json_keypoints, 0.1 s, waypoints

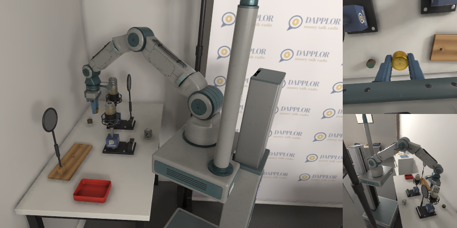R 686 -9 161, 1 0 -100, -48 88 0, 29. Base. Camera -245 837 786, 42 -78 -47, -87 -50 4
{"arm": {"points": [685.4, -9.6, 280.7, 698.0, -30.4, 160.7, 674.6, 12.2, 160.7]}, "base": [0.0, 0.0, 0.000]}

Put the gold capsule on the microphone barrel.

{"arm": {"points": [671.3, -9.0, 338.4, 683.7, -26.1, 218.1, 657.8, 10.4, 218.6]}, "base": [0.1, 0.0, 0.001]}
